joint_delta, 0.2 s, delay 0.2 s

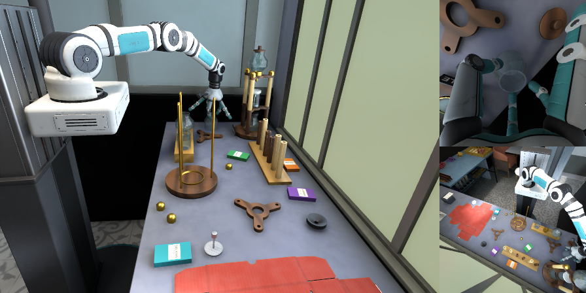R joints -47 76 41 7 62 -21, 543 558 84, -6 8 -99, 43 90 5, 65, tips 0 -41 147, 113 -37 129, 24 33 147, -24 33 147, -113 -37 129. Torso joints 732. Base. Camera 298 -767 531, 20 88 -43, 98 -20 4

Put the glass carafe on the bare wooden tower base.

R500504495500501510483t500510500i500500500m495493500r505493500l500499500 B500500500
